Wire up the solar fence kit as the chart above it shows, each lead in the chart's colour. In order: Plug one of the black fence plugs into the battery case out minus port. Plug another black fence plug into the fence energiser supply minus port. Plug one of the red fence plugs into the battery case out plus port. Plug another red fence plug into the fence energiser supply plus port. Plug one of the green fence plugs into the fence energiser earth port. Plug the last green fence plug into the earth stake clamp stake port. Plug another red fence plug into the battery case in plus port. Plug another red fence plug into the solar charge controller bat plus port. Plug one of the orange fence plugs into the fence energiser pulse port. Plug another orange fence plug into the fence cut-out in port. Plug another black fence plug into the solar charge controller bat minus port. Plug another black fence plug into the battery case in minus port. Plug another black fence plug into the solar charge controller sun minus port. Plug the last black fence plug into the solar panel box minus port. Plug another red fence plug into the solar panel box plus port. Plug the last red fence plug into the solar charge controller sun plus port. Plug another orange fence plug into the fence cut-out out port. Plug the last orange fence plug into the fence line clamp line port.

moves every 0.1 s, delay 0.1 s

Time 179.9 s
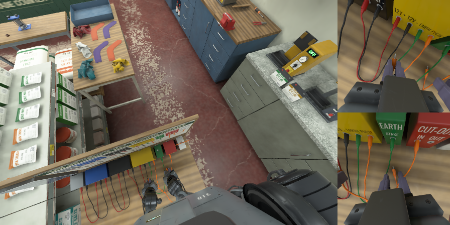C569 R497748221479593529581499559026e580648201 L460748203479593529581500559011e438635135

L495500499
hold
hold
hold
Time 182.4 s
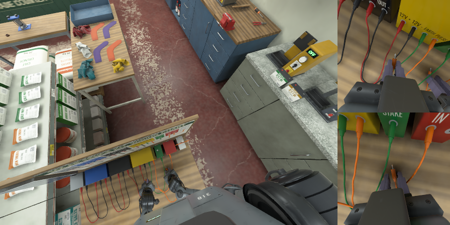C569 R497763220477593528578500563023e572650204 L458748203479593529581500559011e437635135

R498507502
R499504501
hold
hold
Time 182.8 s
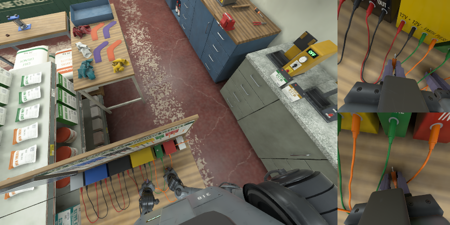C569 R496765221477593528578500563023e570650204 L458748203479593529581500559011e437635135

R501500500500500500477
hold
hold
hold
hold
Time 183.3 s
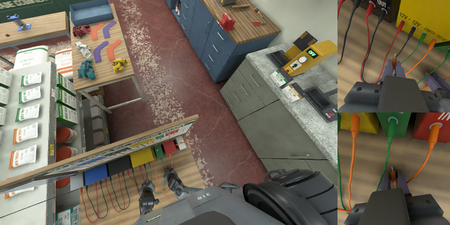C569 R497765221477593528578500563016e570650204 L458748203479593529581500559011e437635135

hold
R500498499 L501498500
R500487494 L506486499498502499500
R502475489 L511473497497505498500
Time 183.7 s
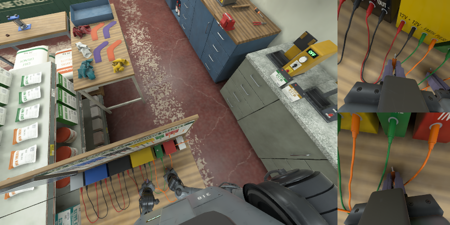C569 R497764221477593528578500563011e572650203 L459747203479594529581500559011e436634134

R506463486e529495491 L515464495496508497500
R511456487500502499500e533494492 L518459495495509497500
R515453492498506498500 L520456497494509497500
R517452496496509497500 L520456497494509497500
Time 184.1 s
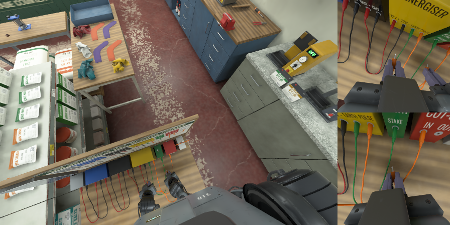C569 R500747215479594527579500561011e585647199 L466730201487596524587499549011e432629129

R518452498495511496500 L523459499495509497500
R518453498494511496500 L527466503497509497500
R519453499494511496500 L530483511500507496500e512509506
R519455500494512497500e503492484 L532501519503504495500
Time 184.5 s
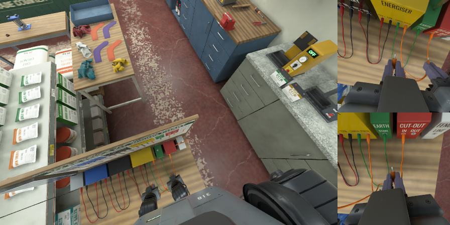C569 R508725214487597521588501548011e592643194 L477713202495598520593497536011e435630129

R521469507495511501500e515488485 L533515524506502494500
R524486515497510505500e533486498 L533524526507500493500
R521508523500507509500e544486515 L531527527508500493500
R515526525503503511500 L528526526508500494500
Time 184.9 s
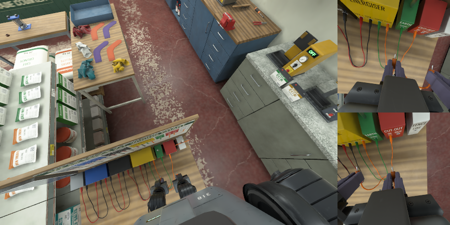C569 R518716220484597518594509533011e604638194 L493723214505595530593484533011e441636135

R512535524503501513500 L527527525508499494500
R513538524503500514500 L528529525507498494500
R516539526502500513500 L529531526506499494500
R517539526501501511500 L528532527505499495500
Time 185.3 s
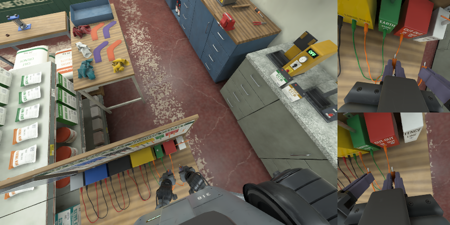C569 R524733231467592523591525532011e616634203 L505736225513591540591473532011e451642143

R519538527501501507500 L524531526504499497500
R521537527501501504500 L520530526502500498500
R515531528 L513526526
R506523530 L505519526
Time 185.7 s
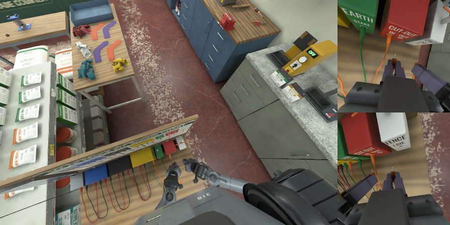C569 R532748243460588525590531531011e616636210 L514749237515589543589469532011e461648157

R499515525 L499512522500500500500
R497508518 L497508517
R497503511 L497504511
R498502506 L498501506
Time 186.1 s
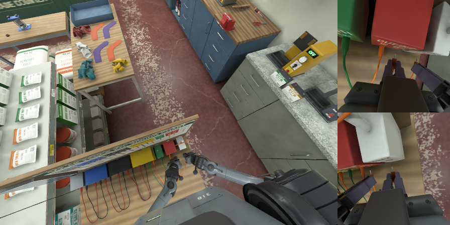C569 R532753252461589525590531531011e612639215 L514753245515589544589469532011e463650164

R499501503 L499501502
R499500501 L499501501
hold
hold
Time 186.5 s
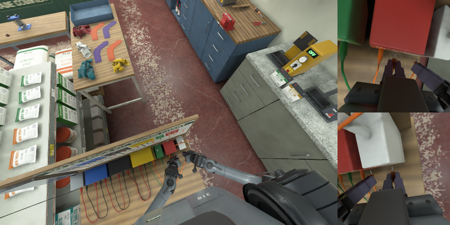C569 R531753253461589525590531531011e612640215 L513753246515589544589469532011e463650165

hold
R500500502 L499499502
R499500505500499500500 L497499504
R498500507 L497500506
R498500508 L497500507
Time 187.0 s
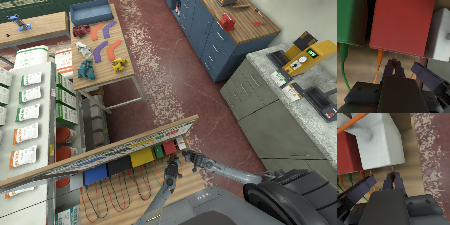C569 R531753254460589524589531532011e611640216 L513753247515589544590469532011e463650166

R498499509 L497499508501500501500
R497498512502501500500e499502507 L496499511502499501500
R496498516e498502506 L495498514
R495498518503501501500e497502504 L494497515503499501500
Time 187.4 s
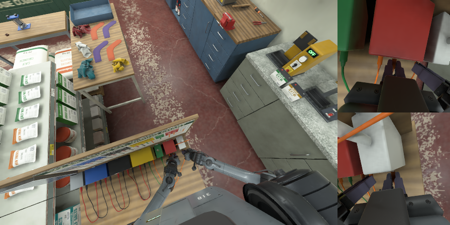C569 R530753257461589524590531532011e611641218 L512753250515589543590469532011e463650167

R495497520504502502500 L493497518504499501500
R494496524 L492496521504498501500
R493496528505502502500 L491496524505498501500
R493496529 L490495524505498501500
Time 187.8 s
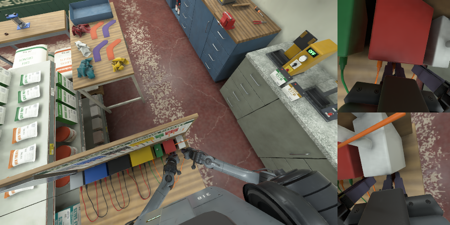C569 R530753258460588524589531532011e610641220 L511753251515589544590469532011e462650169

R493495528 L490495525
R494495527 L491496524
R496497519504502501500 L493497517503499501500e497501504
R498498509502501500500 L497498509501499501500
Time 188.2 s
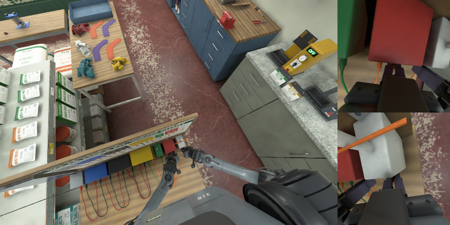C569 R529753259460589524589531532011e610641220 L511753252515589544589469532011e462650169

R500500502500500500500 L499499502500500500500
R501501496499500500500 L501500497500500500500
R501501495499500499500 L502500496500500500500
R501501495
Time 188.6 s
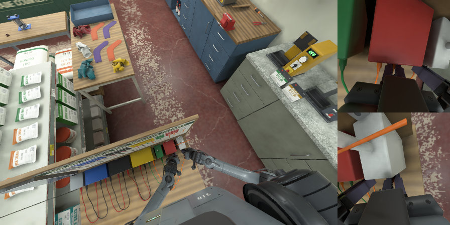C569 R530753257461589524590531532011e611641218 L512753251515589543590469532011e462651167

hold
hold
R501501497499500500515 L501500498500500500515
R500500500500500500500 L500500500
hold
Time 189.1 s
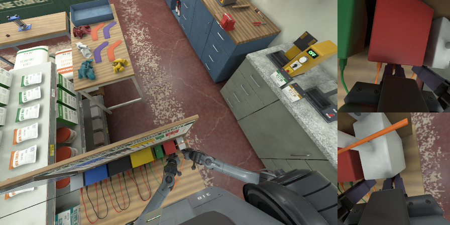C569 R530753258461589524590531532011e610641218 L511753251515589544590469532011e462651168

hold
hold
R501499500 L500498499
R503492498 L499492496
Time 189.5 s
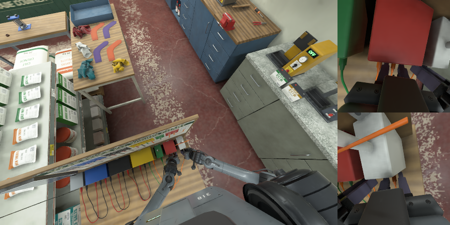C569 R530753258461589524590531532026e611641218 L512753251515589543590469532026e462650167

R507484495500500499500 L497485491500500501500
R515477487501500497500 L497477480499500503500
R523472480503500494500 L496471470498500506500
R528471472504500490500 L497471462496500510500
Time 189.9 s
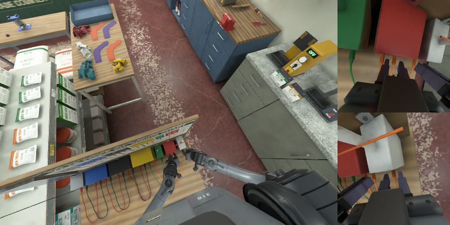C569 R536743253466590526591526532026e619634214 L510743242511590542591474532026e459648157

R529474469504500487500e520480485 L497474458495500513500
R529476469505500487500 L497476458496500514500
R527478472505500488500 L497478461496500513500e507494488
R521484478503500490500 L497484471497500509500
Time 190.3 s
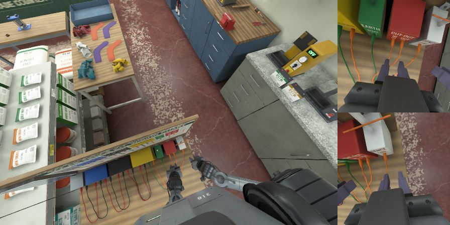C569 R547733241481593531594508533026e627626207 L509733226496593537594491533026e460645149

R513490487502500493500 L498490482498500506500
R505495495 L499495492499500504500
hold
hold
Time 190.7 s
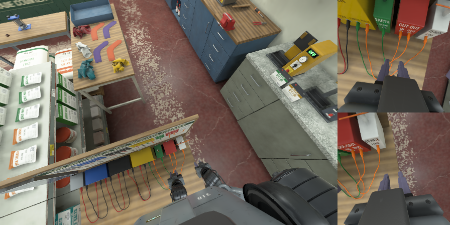C569 R552729236488594533594500534026e627625205 L508729219488593534594500533026e462644148

hold
hold
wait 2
R499501500
hold
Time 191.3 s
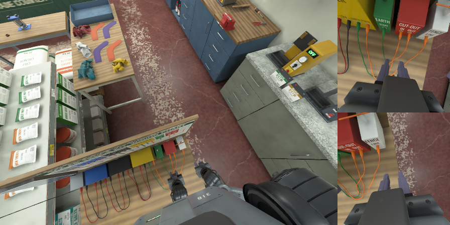C569 R552729236488594533594500534026e627625205 L508729219488593534594500533026e462644148

hold
hold
hold
hold
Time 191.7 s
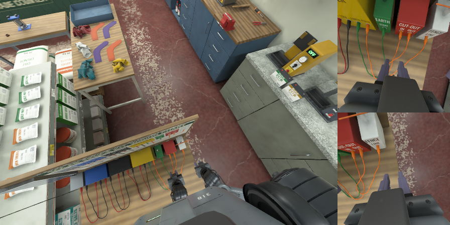C569 R552729236488594533594500534026e627625205 L508729219488593534594500533026e462644148

hold
hold
hold
hold
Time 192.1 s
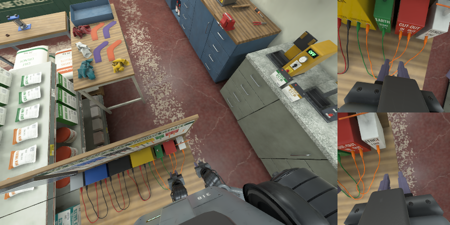C569 R552729236488594533594500534026e627625205 L508729219488593534594500533026e462644148

done
